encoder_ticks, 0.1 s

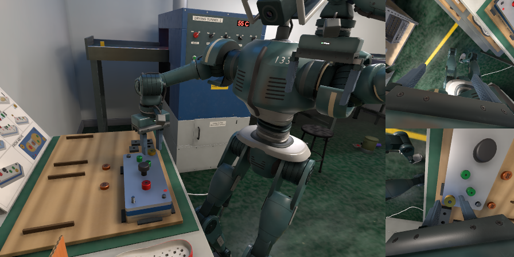R joints 58 45 -60 116 -107 105 156, 402 -188 86, -1 0 -100, 100 -6 -1, 43. L joints 122 56 -69 136 -42 106 -89, 215 192 334, 0 0 -100, 0 -100 0, 110. Torso joints 386. Base. Camera 772 347 444, -66 -63 -40, -71 70 6
2707,2563,1369,3365,827,3241,3823,43,3432,2689,1265,3599,1575,3258,1035,110,386,0,0,2048

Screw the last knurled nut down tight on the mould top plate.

2753,2619,1348,3397,882,3228,3744,44,3432,2688,1265,3599,1575,3257,1036,110,386,0,0,2048
